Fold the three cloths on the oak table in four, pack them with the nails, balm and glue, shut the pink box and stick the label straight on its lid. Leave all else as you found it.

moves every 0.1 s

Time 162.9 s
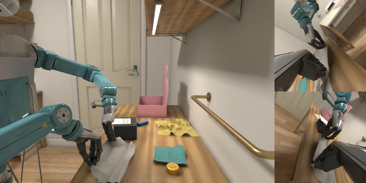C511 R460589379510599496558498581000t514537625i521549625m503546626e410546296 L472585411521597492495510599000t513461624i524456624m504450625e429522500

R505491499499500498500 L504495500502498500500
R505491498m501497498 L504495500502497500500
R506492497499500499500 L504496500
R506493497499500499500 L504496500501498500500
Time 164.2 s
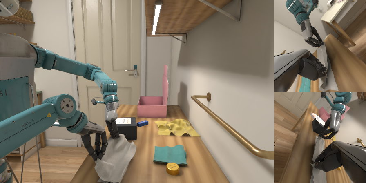C511 R465582377514599493558497581000t514537625i521549625m504547626e413543296 L476581411522598497489505599000t513461624i524456624m504450626e431521498

R506497499500499499500 L505496499
R510496498 L508494499500499500500
R512495498499499499500 L510492499500498499500e505493497
R513494498499499499500 L511491498500498499500
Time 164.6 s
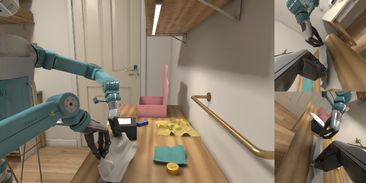C511 R468581376515599493557497582000t514537625i521549625m504547626e415542296 L478579411522598498488505599000t513461624i524456624m504450626e432519497

R514494498499498499500 L511492498500498499500
R514494497 L511492498
R514494497500499499500 L511492498500498499500
R514495497500499498500 L512493498
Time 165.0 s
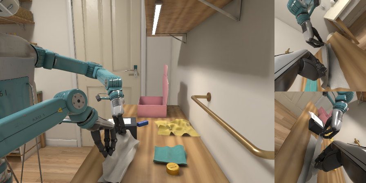C511 R475578375517598492555497583000t514537625i521549625m504547626e417539297 L483575410523597498485505599000t513461624i524456624m504450626e434517495

R514496498500498499500 L512494498500498499500
R514495498499498499500 L512494498500498499500
R515495497 L512494498500498499500
R515496497500499499500 L512495498500498500500
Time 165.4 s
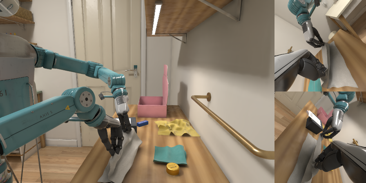C511 R480576374518598492553497584000t514537625i521549625m504547626e420537298 L488573409524597499482506598000t513461624i524456624m504450626e436517493

R515497497500499499500 L513496498501498500500
R514497497 L513496498
R514497497 L513496498500500499500
R515497498 L513497498
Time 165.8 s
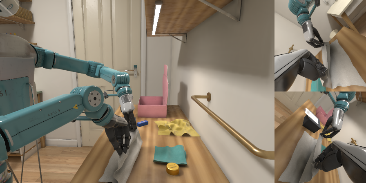C511 R486575373519598492553497585000t514537625i521549625m504547626e422535300 L493571408524597500480505598000t513461624i524456624m504450626e438516490

R515497498 L514497498
R515497497 L514497498
R515497497 L513497497
R515498497 L514498498
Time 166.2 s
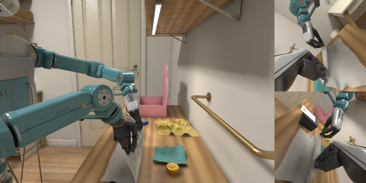C511 R493573372519598492553496585000t514537625i521549625m504547626e425533303 L500570407525597500480505598000t513461624i524456624m504450626e440516486

R515499497 L514498498
R515498497 L514498498
R514498497 L514498497
R513499497 L513499498
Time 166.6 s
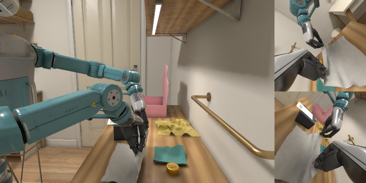C511 R500573371519598492553497585000t514537625i521549625m504547626e427532305 L506569406525597500481505598000t513461624i524456624m504450626e442516481

R512499498 L511500498
R509499498 L509500499
R506499498 L506500499
R503500499 L503500500
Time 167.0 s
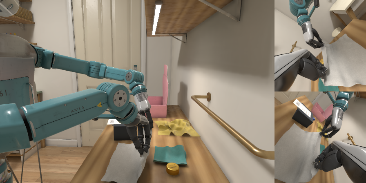C511 R504572370519598492553496585000t514537625i521549625m504547626e428531307 L510569405525597500480505598000t513461624i524456624m504450626e443516478

hold
hold
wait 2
R498501500 L497500501500500501500
R496502501 L494501502
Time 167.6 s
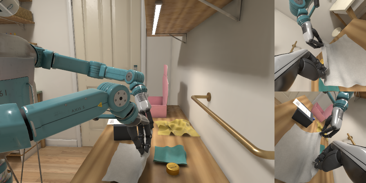C511 R504572370519598492553496585000t514537625i521549625m504547626e428531307 L509569405524597500480505598000t513461624i524456624m504450626e443516478

R494504502501499501500 L490502503500501502500e498497508
R492506502501499502500 L487503505500501502500
R491506502501500503500 L486503505499502503500t504479491i495510495
R490507503501501503500 L486505504500502503500t505475489i495512494m500509495
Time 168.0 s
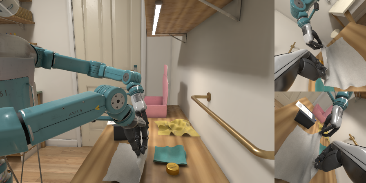C511 R500575371517598493552497585000t514537625i521549625m504547626e427532307 L504570407522598499482505598000t513461624i523455624m504450626e442516482

R490508503501501502500 L487506504500501503500t506471486i495515491m501510494
R490508502501500502500e496502496 L487507503500501503500t505478491i498513494m501508496
R491507502501500502500 L487508503500502502500t505482493i498511495m501507497
R491508503501501502500 L487508503500502502500t505478491i498514493m499509496
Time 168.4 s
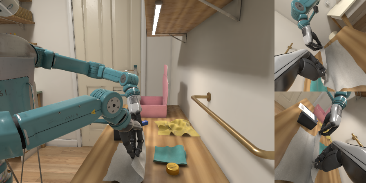C511 R496578372514599495553497585000t514537625i521549625m504547626e426534305 L499573408518598498484505599000t512460624i522455624m505450626e440517485

R491509503501501502500 L488509504500501503500t505478491i497512494
R492508502 L489509504500501503500t505477490i496512494
R492508502501500501500 L488510503500501502500t505479491
R492508502501500502500 L489510502500501502500t505482493i498511495m501507496
